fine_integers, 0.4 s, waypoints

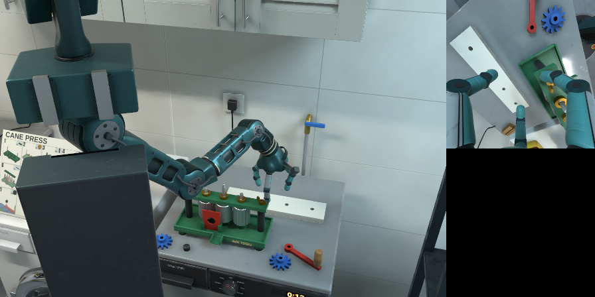R 352 -479 1014, 0 0 -100, -2 100 0, 86, tips 0 -53 152, 41 24 152, -46 26 152. Base. Camera -782 -109 1929, 83 -16 -54, -20 -98 -2
35246,-47941,101376,352,-31409,74,8584,0,-5336,15245,4106,2371,15203,-4580,2644,15222,0,0,0

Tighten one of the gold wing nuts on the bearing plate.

34433,-46098,101163,397,-31391,19,9312,0,-5290,15237,5077,2869,15199,-4602,2675,15224,-8,0,1
